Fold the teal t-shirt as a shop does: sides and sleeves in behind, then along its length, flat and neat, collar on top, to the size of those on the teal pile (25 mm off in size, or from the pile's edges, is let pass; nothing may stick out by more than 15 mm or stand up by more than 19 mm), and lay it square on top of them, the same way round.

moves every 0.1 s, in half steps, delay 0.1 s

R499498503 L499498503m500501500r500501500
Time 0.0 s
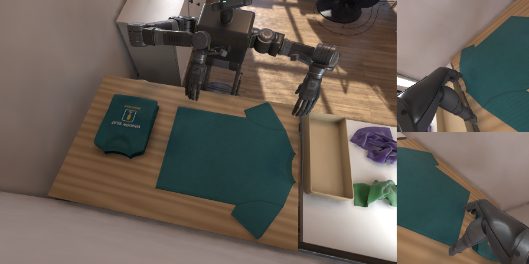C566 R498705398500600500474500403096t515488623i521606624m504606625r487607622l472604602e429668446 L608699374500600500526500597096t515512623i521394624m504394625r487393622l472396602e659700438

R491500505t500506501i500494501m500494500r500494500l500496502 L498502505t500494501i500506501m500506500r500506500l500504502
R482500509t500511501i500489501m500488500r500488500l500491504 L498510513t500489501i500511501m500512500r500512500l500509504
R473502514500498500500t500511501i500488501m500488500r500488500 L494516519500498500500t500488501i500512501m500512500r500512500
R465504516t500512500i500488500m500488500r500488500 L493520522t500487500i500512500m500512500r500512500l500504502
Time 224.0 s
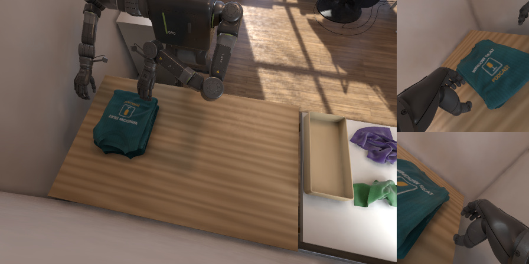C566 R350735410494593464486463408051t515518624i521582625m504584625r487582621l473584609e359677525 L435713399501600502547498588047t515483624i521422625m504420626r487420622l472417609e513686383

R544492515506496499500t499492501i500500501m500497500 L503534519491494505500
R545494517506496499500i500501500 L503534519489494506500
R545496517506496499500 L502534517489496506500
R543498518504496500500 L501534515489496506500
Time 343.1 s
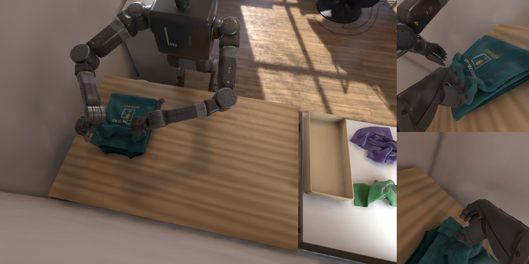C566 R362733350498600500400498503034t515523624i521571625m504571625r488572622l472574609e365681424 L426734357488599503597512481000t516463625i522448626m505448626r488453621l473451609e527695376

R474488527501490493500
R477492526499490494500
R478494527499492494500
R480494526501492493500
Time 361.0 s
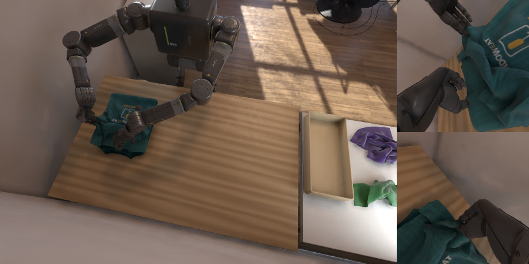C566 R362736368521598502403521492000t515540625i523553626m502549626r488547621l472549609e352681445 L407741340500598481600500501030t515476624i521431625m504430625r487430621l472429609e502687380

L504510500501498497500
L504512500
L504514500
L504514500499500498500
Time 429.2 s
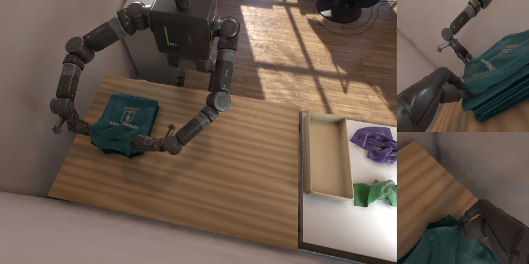C566 R354742354550586490414550504000t515537625i521550626m507550626r487547622l472549609e356683438 L420744339441581504579558483000t515459626i521444627m504445627r487452622l472451609e522710383

hold
L503496501
R501496502
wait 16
R501496502 L501498502
R498498501499500498500 L499498503
R495498503 L497496504
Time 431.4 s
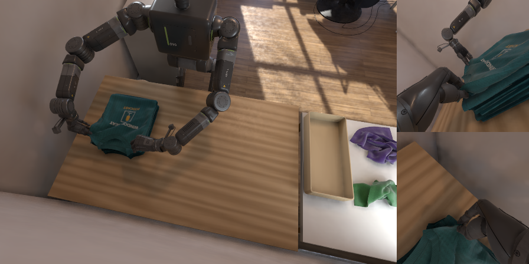C566 R353742354550586490414551504000t515537625i521550626m508550626r487547622l472549609e356683438 L420744339441581504579558483000t515459626i521444627m504445627r487452622l472451609e522710383

R495498503501502497500 L497498504
R494498501500502496500 L495498503
R494498501 L495498503
R492500502498500496500 L495496503
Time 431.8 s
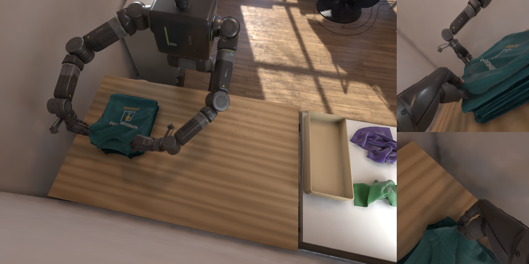C566 R352743354552585489415553505000t515537625i521550626m507550626r487547622l472549609e356683438 L418744339441581504579558483000t515459626i521444627m504445627r487452622l472451609e521710383

R492500502500502496500 L495498503
R492500502500502496500 L493498504
R493500504500500496500 L493498504
R493502504500500496500 L495496503
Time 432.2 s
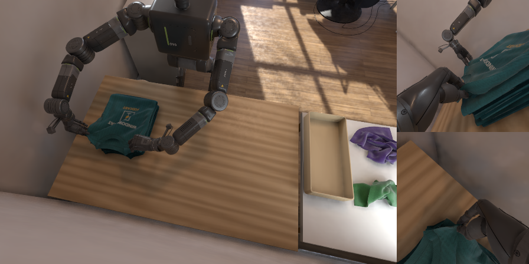C566 R350743354555583489417556505000t515537625i521550626m507550626r487547622l472549609e356684437 L416744340441581504579558483000t515459626i521444627m504445627r487452622l472451609e519710383

R493502504500500496500 L495498503
R495500503500502496500 L493498504
R495500503 L493498504
R495502503501500497500 L495496503
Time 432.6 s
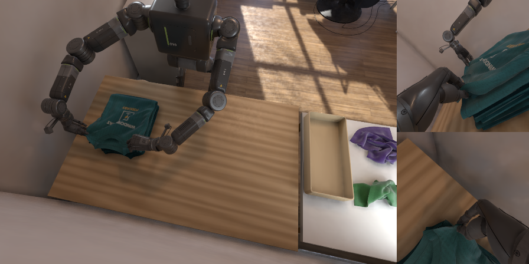C566 R348744354558581488419559506000t515537625i521550626m507550626r487547622l472549609e356684437 L415744340441581504579558483000t515459626i521444627m504445627r487452622l472451609e517710384

R496504502500500496500 L496498502
R496502502 L497498504
R497502504501500497500 L497498504
R499502503501502497500 L497498504
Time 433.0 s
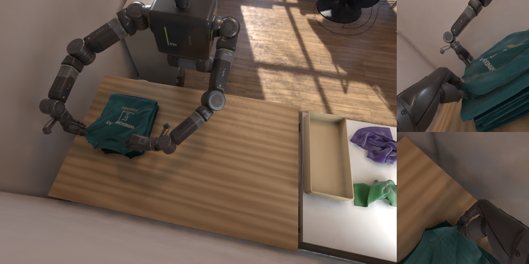C566 R347745355560579489421561506000t515537625i521550626m507550626r487547622l472549609e357685436 L413744340441581504579558483000t515459626i521444627m504445627r487452622l472451609e515709384

R499502503 L496498502
hold
R501498502500500500500
R501496502
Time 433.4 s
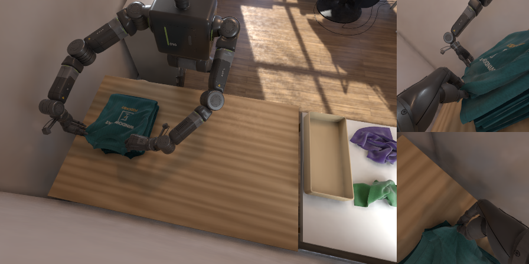C566 R346746355561579488421562507000t515537625i521550626m507550626r487547622l472549609e357685436 L412744340441581504579558483000t515459626i521444627m504445627r487452622l472451609e514709384

hold
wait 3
R501500502499500498500
R499502503500500496500 L502496504
R499502503501500493500
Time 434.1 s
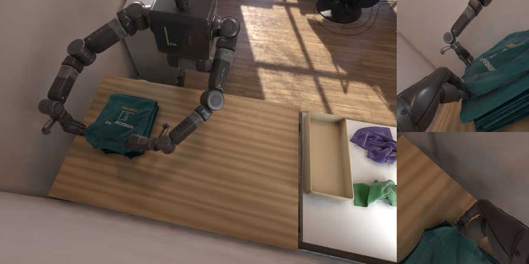C566 R346746355561578488422562507000t515537625i521550626m507550626r487547622l472549609e357685436 L412744340441581504579558483000t515459626i521444627m504445627r487452622l472451609e514709384

R499502503500502491500 L499498503
R499504503498502492500
R497506504498502492500 L499496503
R497504504500502491500 L499496503
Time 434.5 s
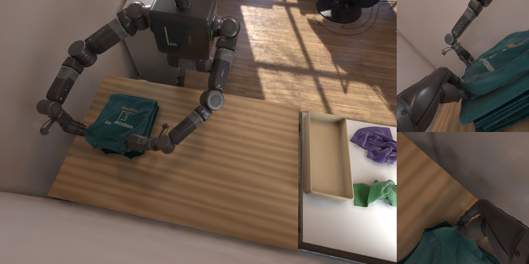C566 R345747355566574487426567507000t515537625i521550626m507550626r487547622l472549609e358686435 L412744341441581504579558483000t515459626i521444627m504445627r487452622l472451609e514709384

R496504502500500491500
R498504501500500491500 L501498502
R499504503500502491500 L501498502
R499502503499502494500
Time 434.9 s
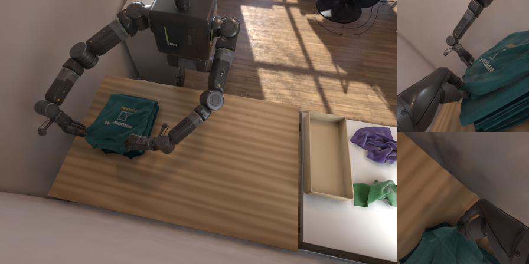C566 R344749355571570487431572508000t515537625i521550626m507550626r487547622l472549609e360687432 L411744341441581504579558483000t515459626i521444627m504445627r487452622l472451609e514709384

R497502504500500496500 L501496502
hold
L501498502
hold
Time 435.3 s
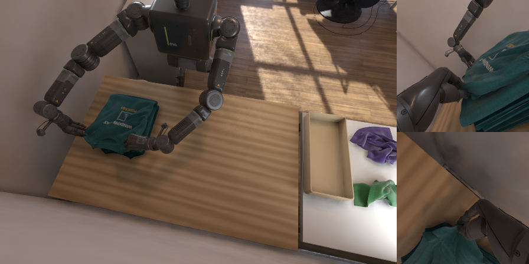C566 R344750355573567486434574508000t515537625i521550626m507550626r487547622l472549609e362687430 L411744341441581504579558483000t515459626i521444627m504445627r487452622l472451609e513709384

hold
hold
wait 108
R505494502 L505496502
R508494502 L507496501
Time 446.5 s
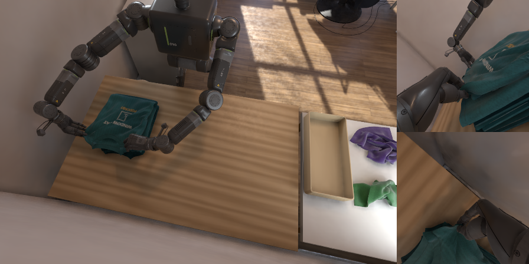C566 R344750355573567486434574508000t515537625i521550626m507550626r487547622l472549609e362687430 L411744341441581504579558483000t515459626i521444627m504445627r487452622l472451609e513709384

R508492502499500503500 L510498502
R509492500 L510498502
R509492500501500502500 L509498500
R512492501501500502500 L509496500
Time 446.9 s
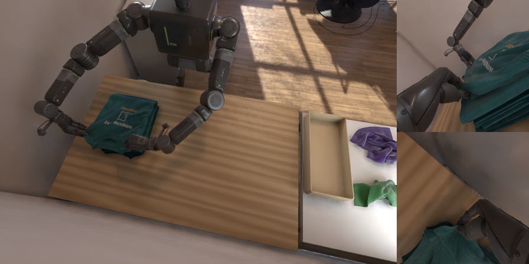C566 R345749355572568486433574508000t515537625i521550626m507550626r487547622l472549609e361687432 L412744341441581504579558483000t515459626i521444627m504445627r487452622l472451609e514709384

R512492501500498504500 L512498501
R512490501 L512498501
R513490500 L512496501
R513492500499500503500 L512496501
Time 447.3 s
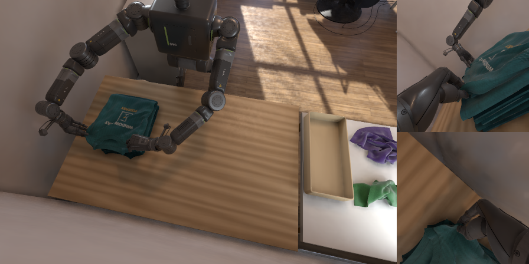C566 R347748355571569487431572508000t515537625i521550626m507550626r487547622l472549609e360687433 L414744340441581504579558483000t515459626i521444627m504445627r487452622l472451609e516710384

R513492500500498504500 L513498500
R514492501500498504500 L513498500
R514492501500500504500 L513498500
R514492501500500504500 L513498500
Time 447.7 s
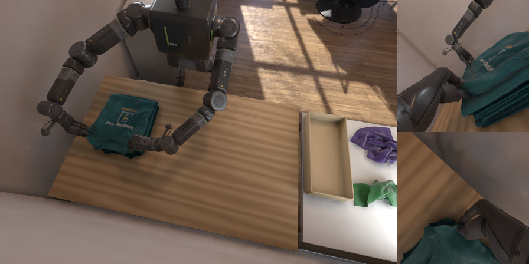C566 R349747354569571488429570507000t515537625i521550626m507550626r487547622l472549609e359687434 L416745340441581504579558483000t515459626i521444627m504445627r487452622l472451609e518710384

R515492499 L513498500e507496496
R515492499499498503500 L513498500e507496496
R516494501499498503500 L513498500e505498497
R514494501499500503500 L512498501e504500500
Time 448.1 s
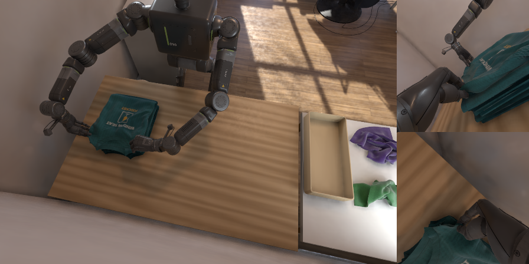C566 R352746354567573488427568506000t515537625i521550626m507550626r487547622l472549609e358686435 L419745339441581504579558483000t515459626i521444627m504445627r487452622l472451609e521710383

R513494500499500503500 L512500501501500502500e504502500
R513496500 L513500500
R513496500 L513500500499502503500
R513494500 L513498500
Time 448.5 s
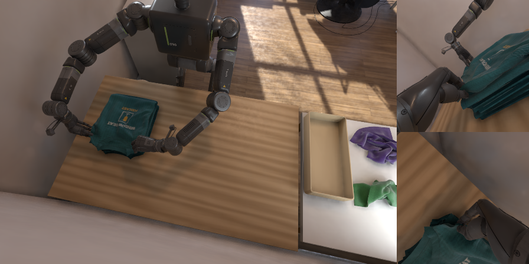C566 R354746353566574488426567506000t515537625i521550626m507550626r487547622l472549609e357686436 L421745339441580504579559483000t515459626i521444627m504445627r487452622l472451609e522710383

R512496501 L512500501501500502500
R510496502 L509500500
R510496502 L509500500501500502500
R512496501 L509500500499500503500
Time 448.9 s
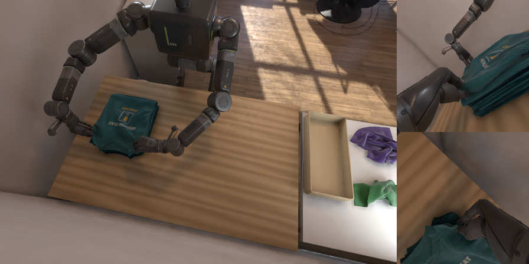C566 R356745353567574488426567506000t515537625i521550626m507550626r487547622l472549609e357686436 L422746339440580505578560483000t515459626i521444627m504445627r487452622l472451609e523711383

R510496502 L509500500499500503500
R507496501 L507498501
R505496502 L505498502
hold
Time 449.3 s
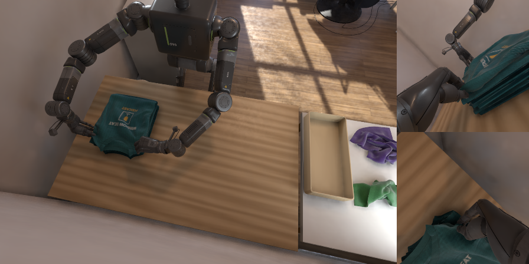C566 R358745353567574488426567506000t515537625i521550626m507550626r487547622l472549609e357686436 L424746338439579505577561483000t515459626i521444627m504445627r487452622l472451609e524712384

hold
hold
hold
R503498501
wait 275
R501498502 L501498502
R501500502 L497500504
R501502502 L495502503
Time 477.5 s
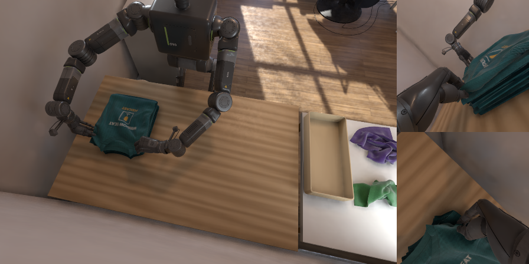C566 R358745353567574488426567506000t515537625i521550626m507550626r487547622l472549609e357686436 L424746338439579505577561483000t515459626i521444627m504445627r487452622l472451609e524712384

R501502502 L495504503
R501502502 L495502503
R502502504 L496502505
hold
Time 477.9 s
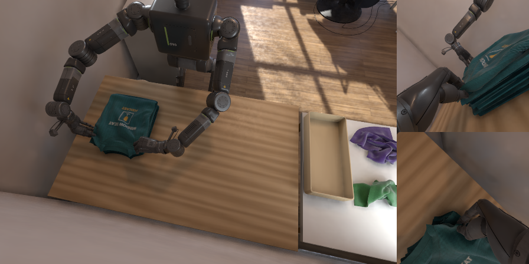C566 R357746353567574488426568506000t515537625i521550626m507550626r487547622l472549609e358687436 L422747338439579505577561483000t515459626i521444627m504445627r487452622l472451609e522712384

hold
hold
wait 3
R503496501t505534483i498480490m497490494r500502500l500501500 L501496502t505461481i499522490m501512493r500499500l500499500
R505494502t502518492i500497498m497499497r500508501l499506501 L499494503t502480492i500509496m501504496r500493500l498493501
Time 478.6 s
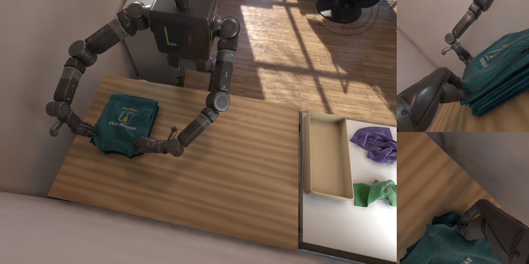C566 R357747353567574488426568506000t515537625i521550626m507550626r487547621l472549609e357687436 L422747339439579505577561483000t515459626i520444627m504445627r487452622l472451609e521712384

R507494501t501499499i500509500m498510499r500515501l499515501 L497494504t501504498i501496499m500493499r500486500l499485501
R505494502t501491500i500514500m501515500r500516500l500517500 Lt500513499i501488500m500491499r500485499l500485500
R505494502t501488501i499514499m501515500r501511500 L498494501t500515498i500490499m500491499
R505494502i500509499m500508500r500506499l501506499 L498494501i500494499m500495499r500494500l501494499
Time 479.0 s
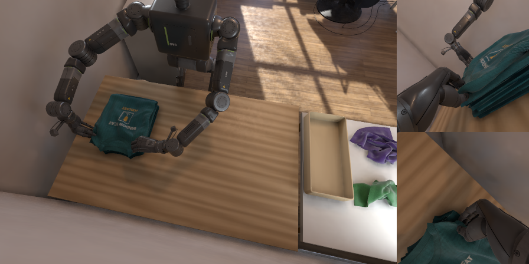C566 R358746353567574488426567506017t515531624i521563625m504564625r487563622l472566610e357687436 L421747339439579505577561483018t515467624i521434626m504436626r487437621l472435610e521712384

R507494501t500496500i500503500m500502500 L499494503i500500499
R507494501t500499500i500499500r500501500 L499496503l501498500
Rt500501500 Lt500502501m500501500
Ri500499500
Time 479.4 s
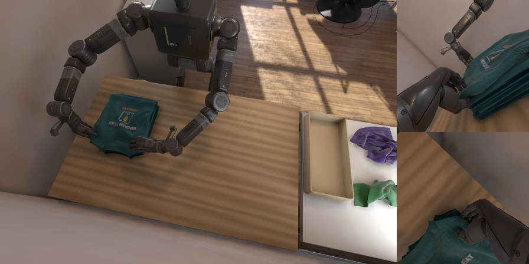C566 R359745353567574488426567506023t515527624i521566625m504566625r487566621l472568609e357687436 L420746339439579505577561483024t515473623i521434625m504434625r487434622l472432609e521712384

hold
hold
R488494504 L513496500t500501501
R476492506 L526496498
R476490506500498504500 L534496496
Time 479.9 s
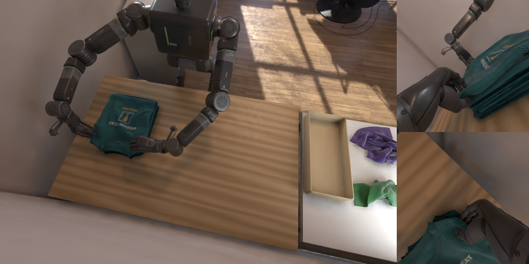C566 R357745353567574488426568506022t515528624i521565625m504566625r487566622l472568609e357686436 L421746339439579504577561483024t515473624i521434625m504435625r487434622l473432609e521712384

R485488506502494508500 L532494497t500499500
R491484505502492512500 L526490498500500496500
R496480502503488514500 L518488500501500488500
R498478501504488516500 L512482501500498482500t500499500
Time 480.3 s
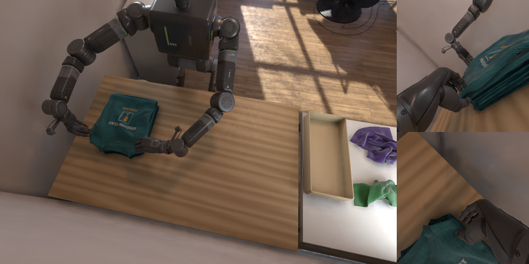C566 R353743354562578492422562503022t515528624i521565625m504566625r487566622l472568609e357685436 L427745338441580505579559483023t515473625i521434625m504435625r487434622l473432609e527712383

R498478501505488518500 L510478502500498482500
R501476502504488516500 L505474502501500484500
R504476503503488514500 L505472502501500484500e503460480
R504478503503490514500 L504472503500500487500
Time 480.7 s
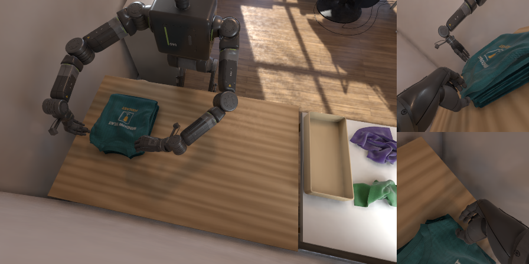C566 R352738354552586501415552497022t515528624i521565625m504566625r487566622l472568609e357681435 L429741337453588504587547483023t515472625i521434625m504435625r487434622l473432609e530704379

R504482503501492511500 L504478503499498489500
R503488501501496506500 L502488504
L503494501501500497500
L503496501
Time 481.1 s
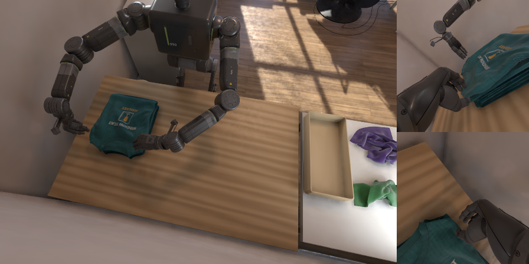C566 R352736355547588504412547494022t515528624i521565625m504566625r487566622l472568609e357680434 L429738338458591503589542484023t515472625i521434625m504435625r487434622l473432609e531701378

R504496503
R504496503
Rt500497500i500503500m500503500r500503500l500503500 Lt500502500i500498500m500497500r500497500l500498500
R504498498499500503500t500491500i500509500m500509500r500509500l500509500 L499498503499500498500t500508500i500492500m500492500r500492500l500492500
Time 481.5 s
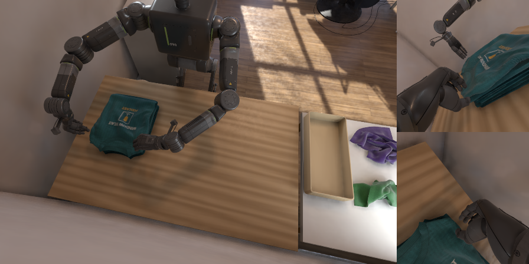C566 R352736355547588504412547494022t515528624i521565625m504566625r487566622l472568609e357680434 L429738338458591504589542484023t515472625i521434625m504435625r487434622l473432609e530700378

R505498493498498505500t500486500i500513500m500513500r500514500l501511500 L495500503500500496500t500513500i500487500m500486500r500489500l500487500
R507498487499496507500l501509500 L491500505500500496500r500489500
R507500487500496509500l500506500 L492502506502500495500
R509502486498498510500i500502500 L492502506501500493500
